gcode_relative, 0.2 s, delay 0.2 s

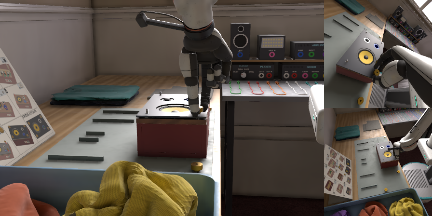R 451 95 137, -1 1 -100, 1 -100 -1, 26, tips 21 43 176, 34 90 178, 8 90 177, -14 57 87, -31 56 77. Base. Camera 257 999 347, 29 -93 -23, -96 -29 -2

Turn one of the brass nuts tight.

G91 G1 X-0.9 Y0.7 Z0.1 A0.1 B-0.2 C20.0 S26.6
M100 (ring) 0.0 0.0 2.3
M100 (little) 0.0 -0.3 1.7
